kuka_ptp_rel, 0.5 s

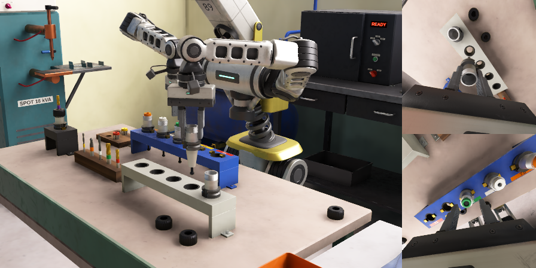R joints 124 17 -102 113 -60 77 -74, 316 -9 178, 0 0 -100, -29 -96 0, 46. L joints 124 45 -116 76 -67 95 -111, 506 307 220, 0 0 -100, 67 -74 0, 31. Torso joints 347. Base. Camera 1236 1234 561, -61 -74 -28, -77 63 0

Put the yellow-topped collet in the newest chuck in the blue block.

R: PTP_REL {A1 2.92, A2 21.89, A3 -2.15, A4 11.70, A5 -0.66, A6 5.73, A7 -11.06}
L: PTP_REL {A1 2.85, A2 1.56, A3 3.80, A4 14.90, A5 2.18, A6 0.32, A7 -6.22}
L: GRIP(21.3)
